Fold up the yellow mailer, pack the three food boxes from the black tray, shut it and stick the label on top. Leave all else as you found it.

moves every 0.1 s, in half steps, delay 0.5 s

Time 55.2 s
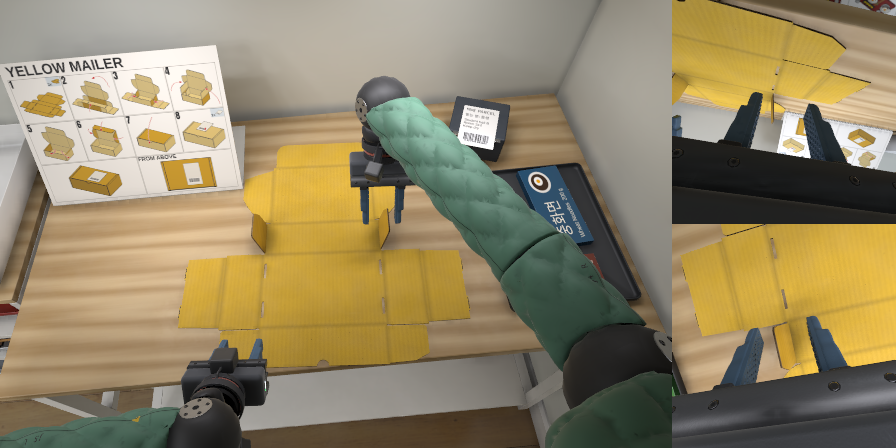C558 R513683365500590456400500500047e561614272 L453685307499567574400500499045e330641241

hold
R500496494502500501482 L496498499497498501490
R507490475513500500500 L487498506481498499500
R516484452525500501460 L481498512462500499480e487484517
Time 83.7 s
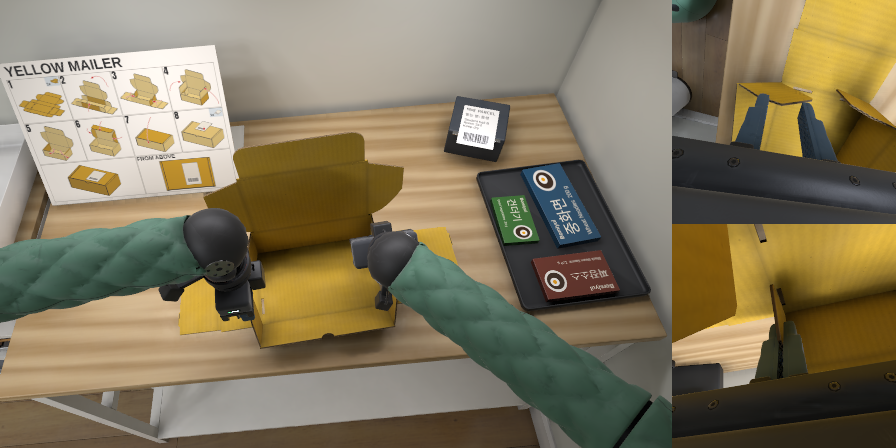C558 R510698362490578562401500484002e587617231 L454684324500600500484500599032e339603277

L491512541e526502505
L492516540e528502504
L492522538
L491528535503500499494
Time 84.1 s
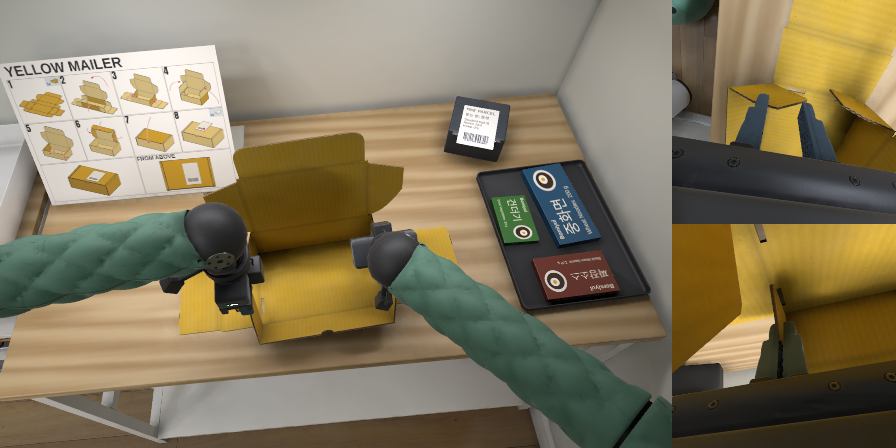C558 R510698362490578562401500484002e587617231 L453686328500600500486500599032e340603278

L492530521
L495530507502500501500
L497524497
hold
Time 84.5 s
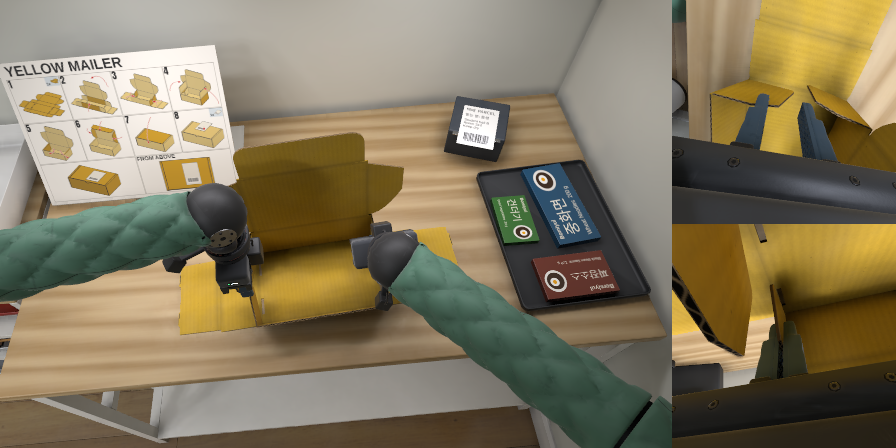C558 R510698362490578562401500484002e587617231 L452688337500600499486501599032e343602279

L497520497
hold
hold
hold
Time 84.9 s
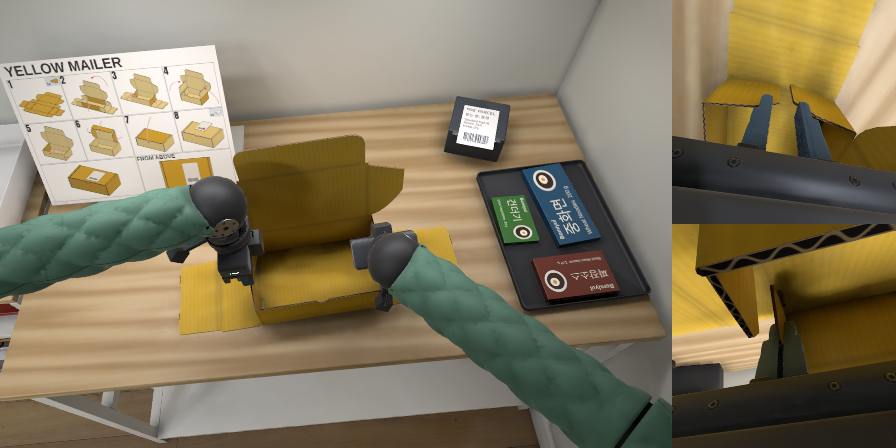C558 R510698362490578562401500484002e587617231 L451692342501600500486500599025e346603279

R494510493494498500524
hold
hold
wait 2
R499496497
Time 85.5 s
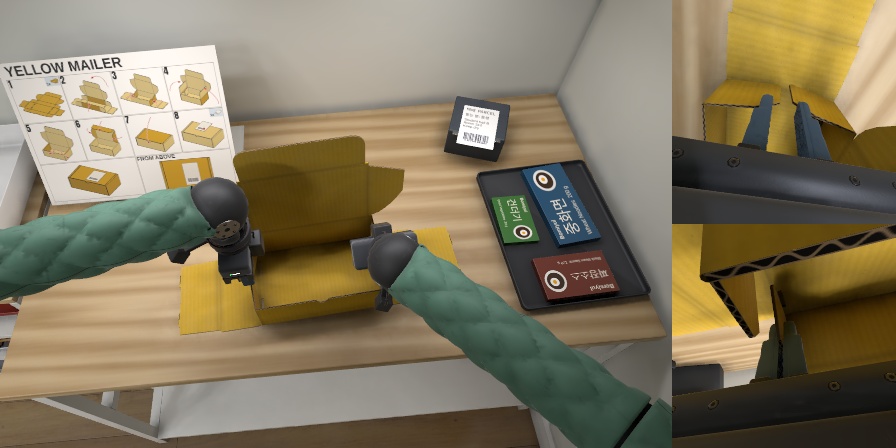C558 R510698362490578562401500484002e587617231 L451692342500600500486500599024e346603279

R501480492
R503450482
R517420472496500499497
R538404467486500497500
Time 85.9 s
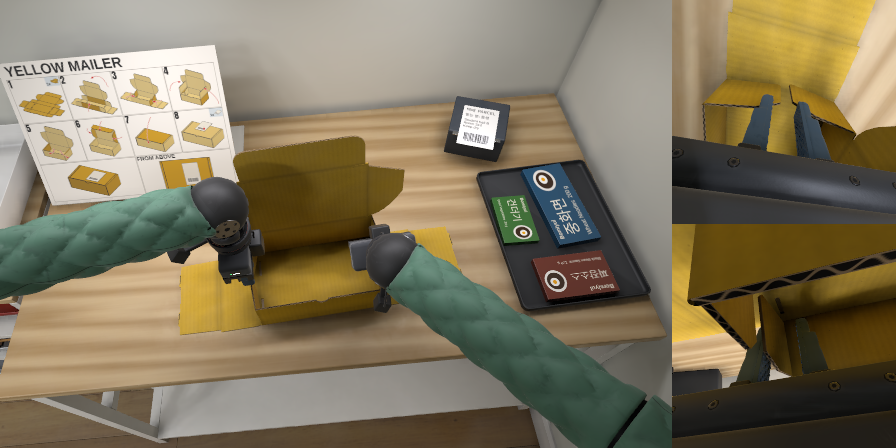C558 R509700361490579560401500484026e587618232 L451692342500600500486500599024e346603279

R572418473472500496488
R608450485456502492500
R629492497444502490494
R635516505438502490500
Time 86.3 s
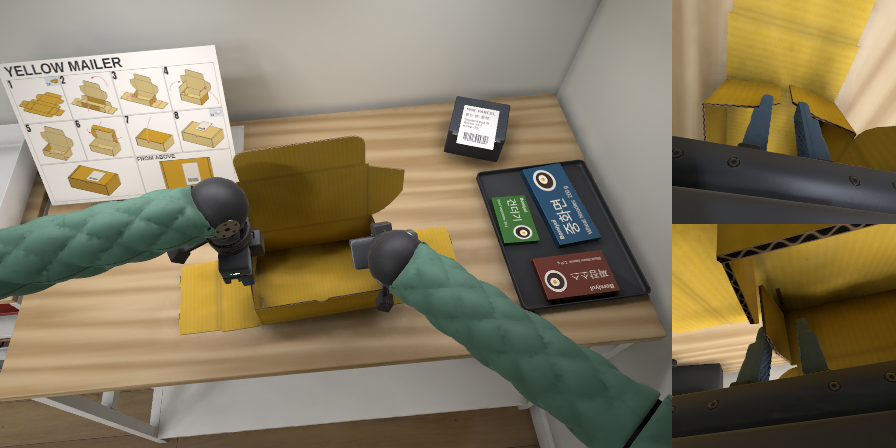C558 R510694359490580559401500484026e589615231 L451692342500600500485500599024e346603279

R623540508441502491494
R600560505452502493500
R570570502466500494500
R533566502482500497500
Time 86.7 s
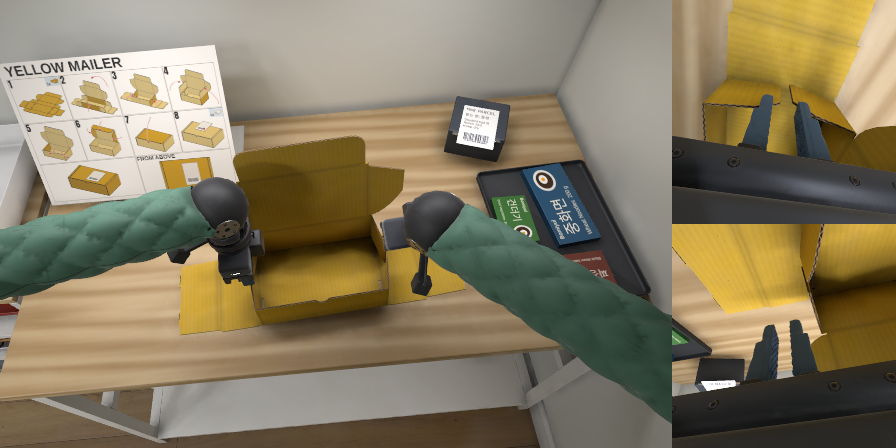C558 R526681355494591541401500485006e600596233 L451692342500600500485500599024e346603279

R509548499
R499524497
hold
hold
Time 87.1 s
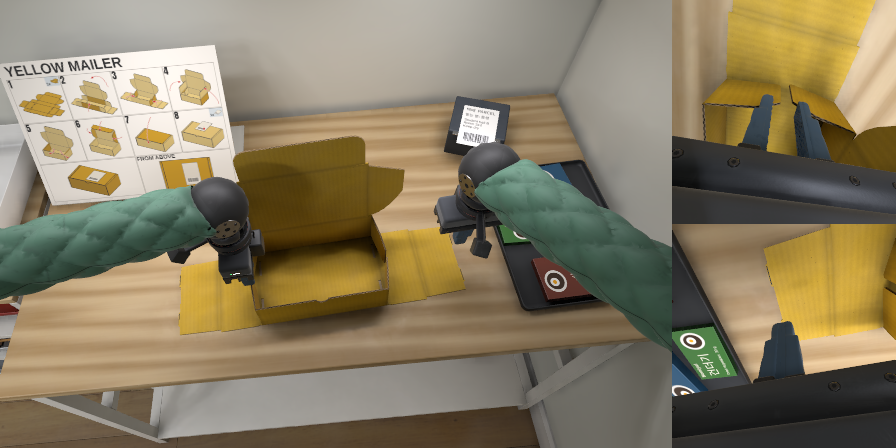C558 R550691356499600505401500486000e597594241 L451692342500600500485500599024e346603279

hold
hold
hold
R500498500
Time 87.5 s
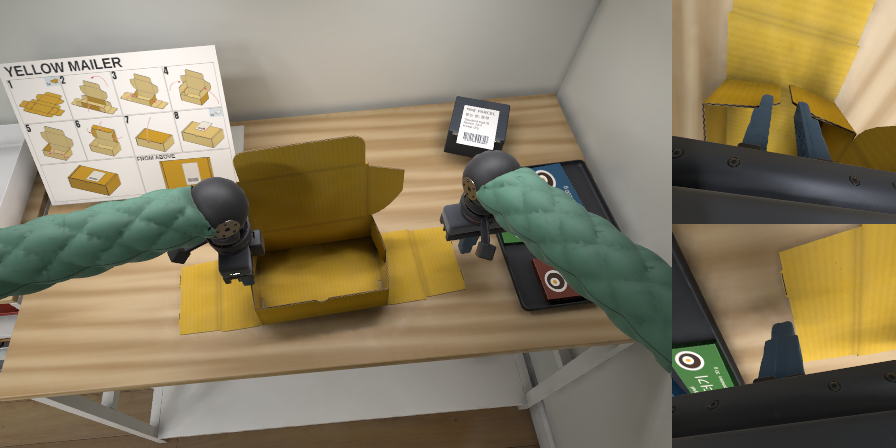C558 R552700356499600500401499485000e593600244 L451692342500600500485500599024e346603279

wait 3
R496516499501500498500
R496532499
R496534499
R500520500
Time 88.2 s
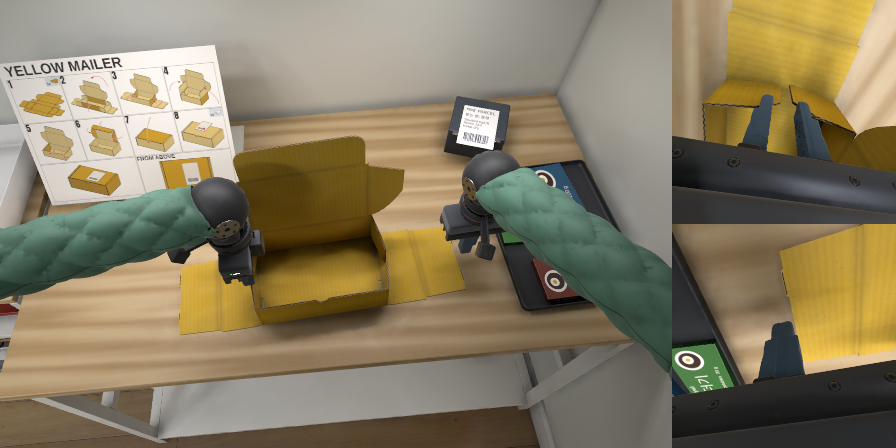C558 R553700356500600500401499485000e593600244 L451692342500600500485500599024e346603279

R498512499
R499508497
R499508497
R497506497
R489502496
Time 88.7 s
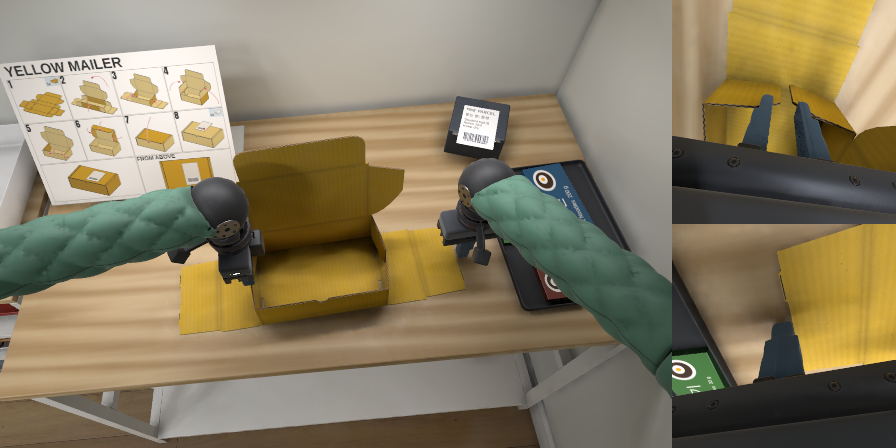C558 R552705357500600500401500485000e591603245 L451692342500600500485500599024e346603279

R482500496
R482496496
R484492496e494502511
R484484496
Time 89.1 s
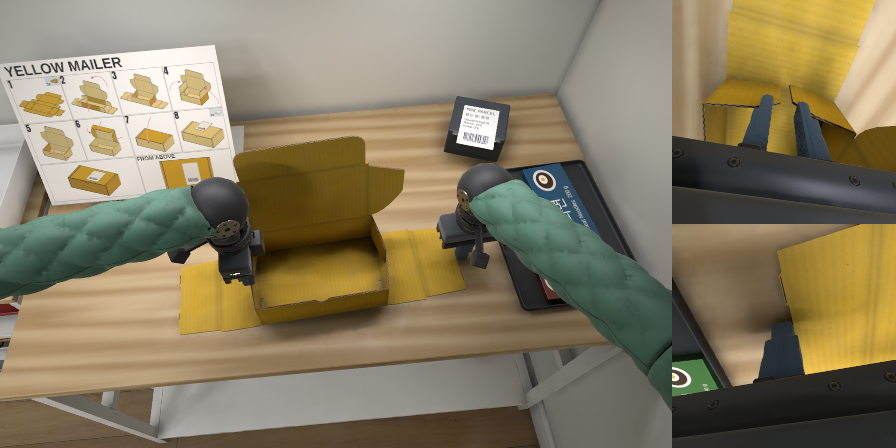C558 R552708357500600500401500485000e590605245 L451692342500600500485500599024e346603279

R484474496500500504500
R480464497497500518500
R478458496496500533500
R474458495494500540500
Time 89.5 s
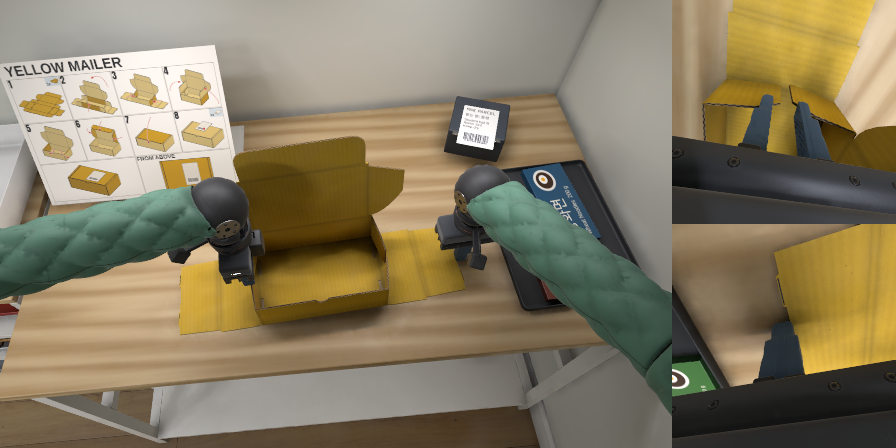C558 R552708356501600500401501486000e589605245 L451692342500600500486500599024e346603279

R469462493493500542500
R462466492493498542500
R457470490495500541500
R447482489495500541500
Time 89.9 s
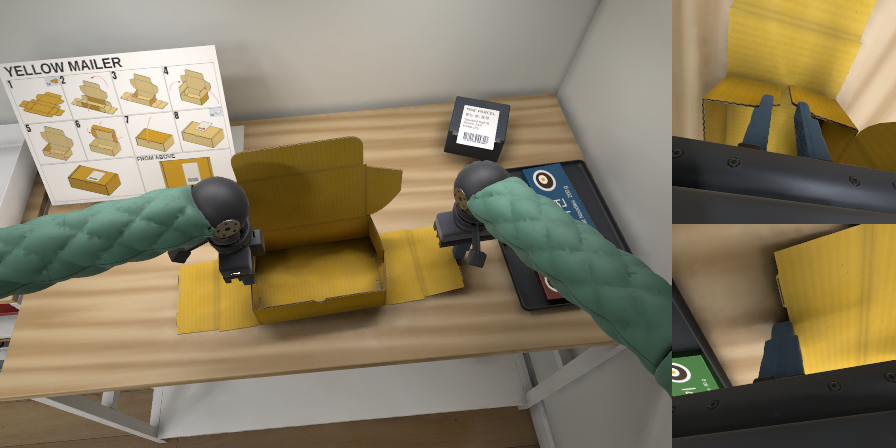C558 R550704356498600500401498486000e591602245 L451692342500600500485500599024e346603279

R440502488494500538500
R450548490495500526500
R469592493498500512500
R488566498
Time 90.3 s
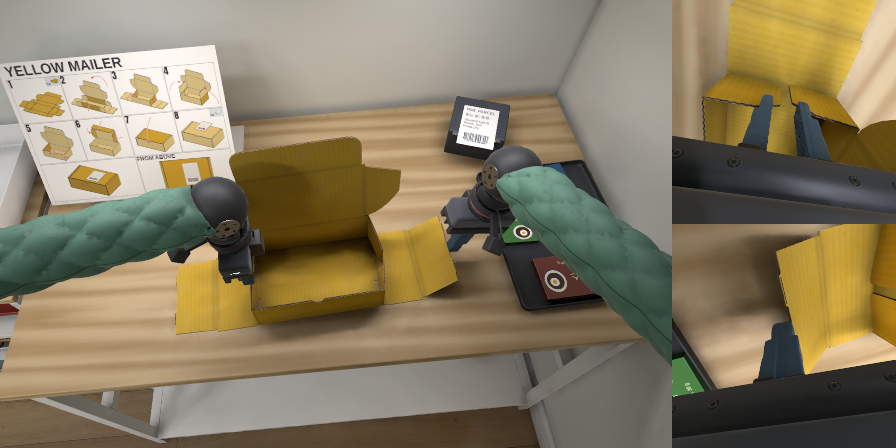C558 R545696356471595496406470486000e593601242 L451692342500600500485500599024e346603279

hold
hold
hold
hold
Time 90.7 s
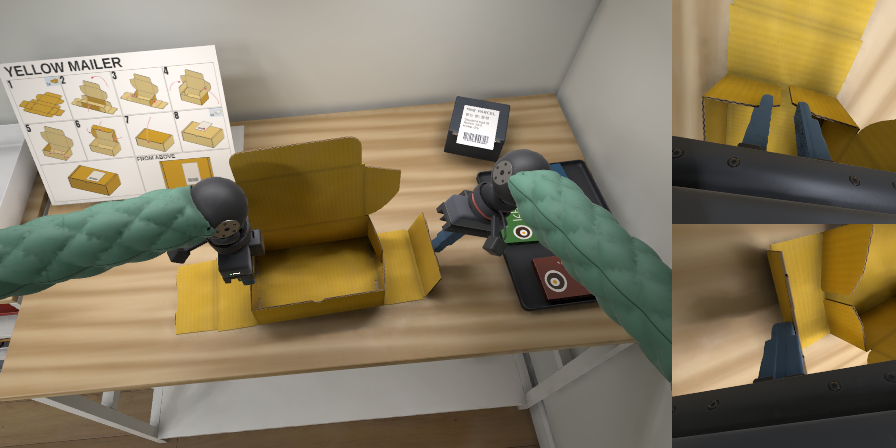C558 R536697354449586493415448488000e590608241 L451692342500600500485500599024e346603279

hold
R485468501513508500500
R471440502526518503512
R462426499533522502500e545468453
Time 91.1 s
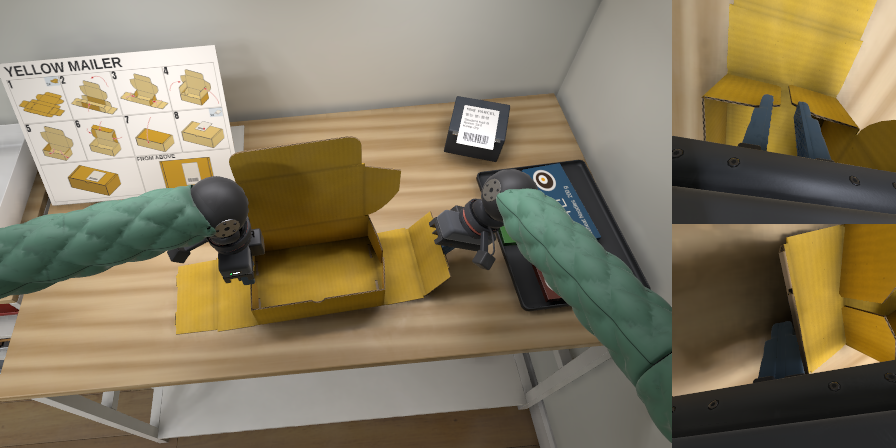C558 R535706354447585493416447488000e586612242 L451692342500600500485500599024e346603279

R456432498535520503530e537470458
R445448499533520502500
R439464498533520502503
R425474495534520500500
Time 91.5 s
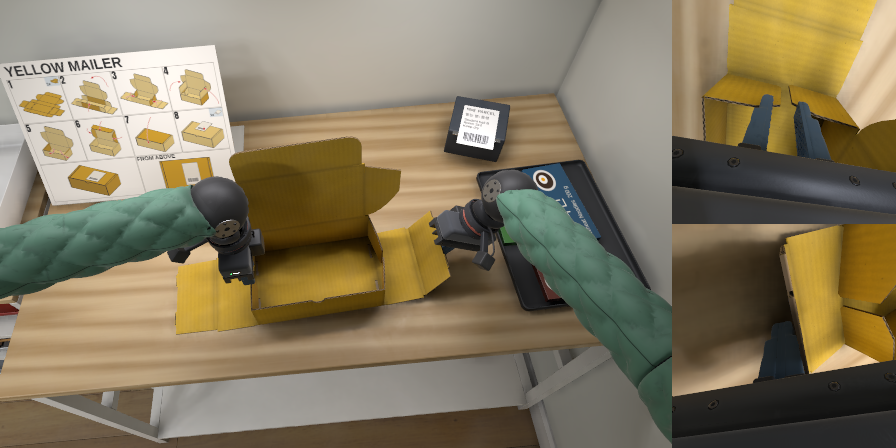C558 R534704354447585496416447488000e588612240 L451692342500600500485500599024e346603279

R415482494534516495525
R416498490524510492500
R428516488511504487503
R452532491504500478500
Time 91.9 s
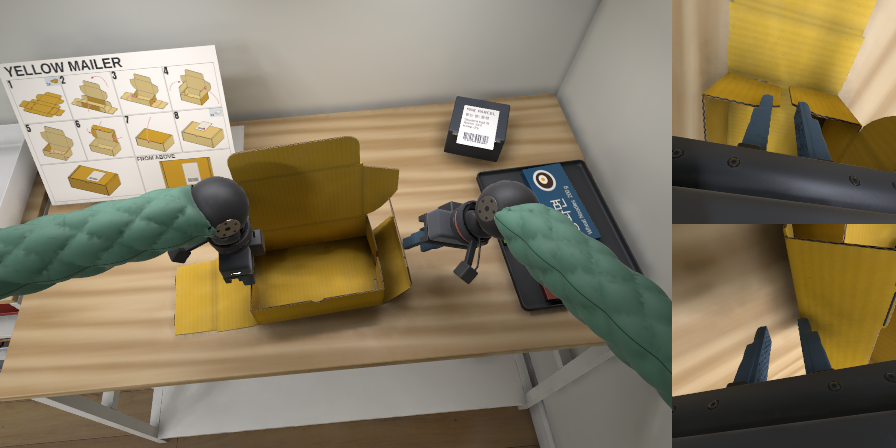C558 R526691355448582524414450488030e597604230 L451692342500600500486500599024e346603279

R476534495506500468490
R496534499506500462500
R504530500506500460490
R509530499505500459500
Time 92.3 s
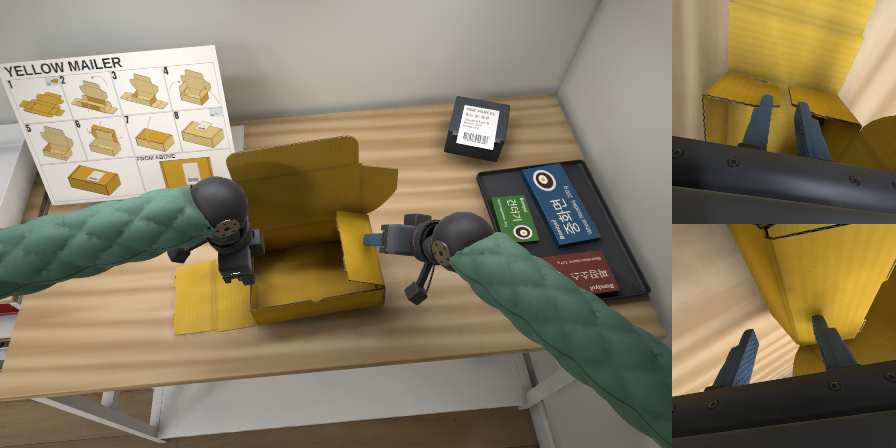C558 R511687354455576547412455487058e597607225 L451692342500600500486500599024e346603279

R507532498506500462494
R508528501503500474500
R506526500503500486483
R513510500
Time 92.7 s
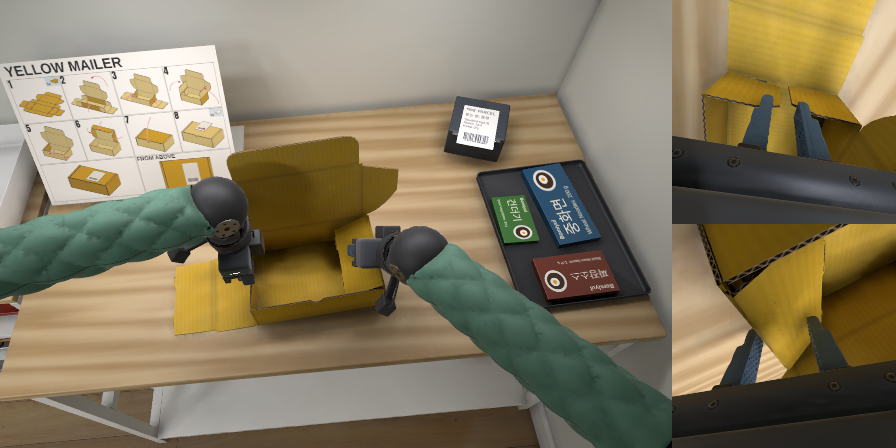C558 R505694353470581550405473486048e590616226 L451692342500600500486500599024e346603279

R513502499500500500490
R513500500
hold
hold
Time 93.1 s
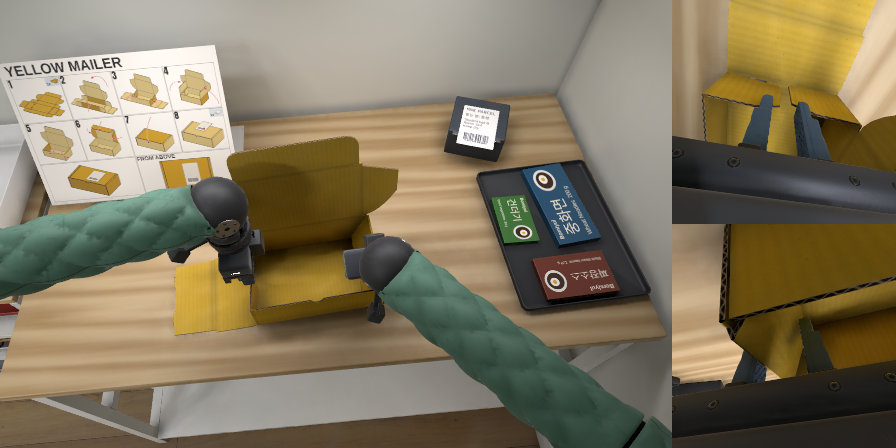C558 R506700354491585552401498486032e585622227 L451692342500600500486500599024e346603279

R504510500501502498497
R504524500
R504538500
R505548498
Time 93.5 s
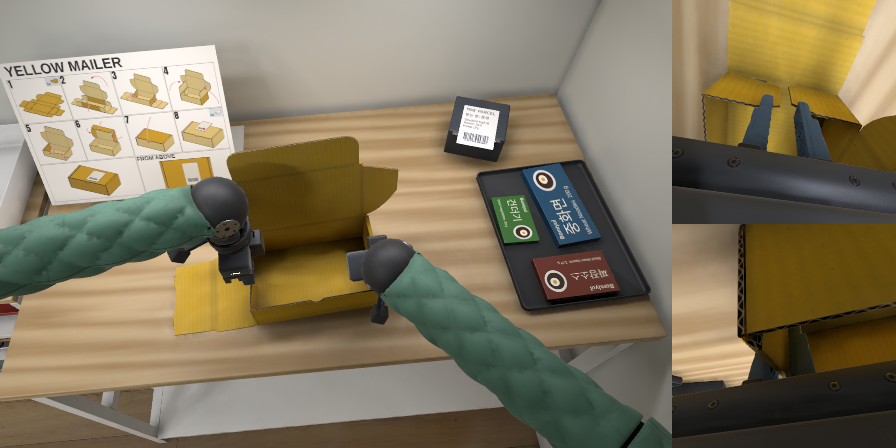C558 R508701354492584553401499485011e585622227 L451692342500600500486500599024e346603279

R505540498
R505538498
hold
hold
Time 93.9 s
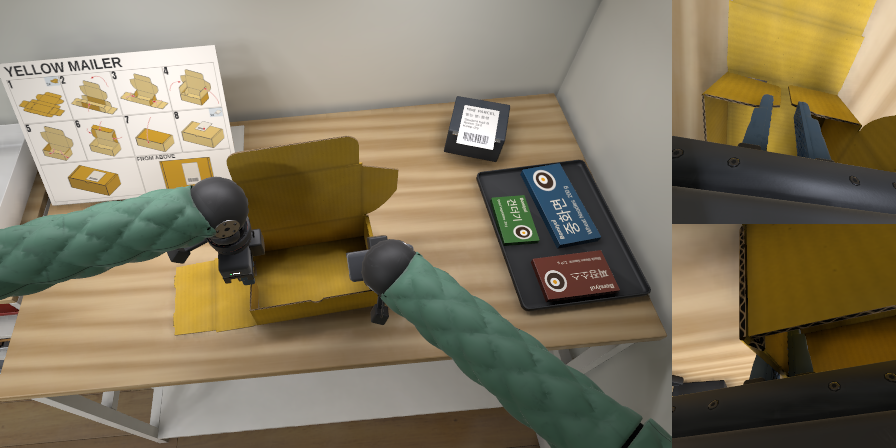C558 R509702354492584554401500486009e585622226 L451692342500600501486499599024e347603279

hold
hold
L480492490500500500506
L463466484500494500500
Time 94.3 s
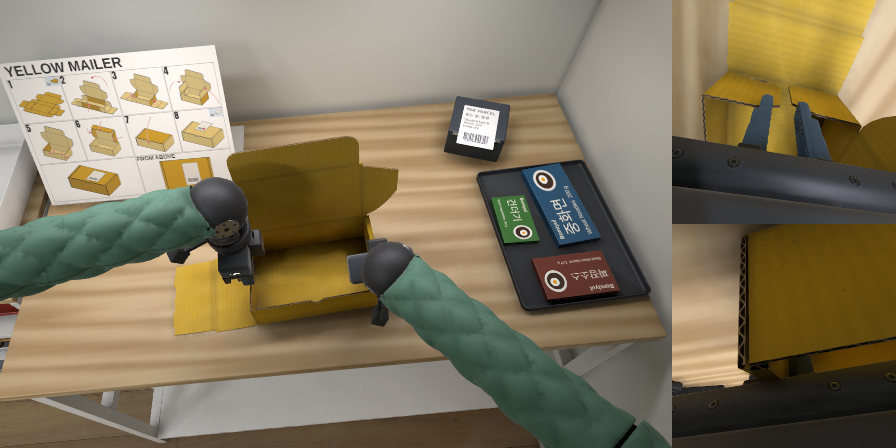C558 R509704354492585552401500485010e584623227 L451692342501600501485499599024e347603279

L444456479500474500500
L433458479500450500490e433494486
L427476479500434500500e434504477
L429490480500428500484e440516471
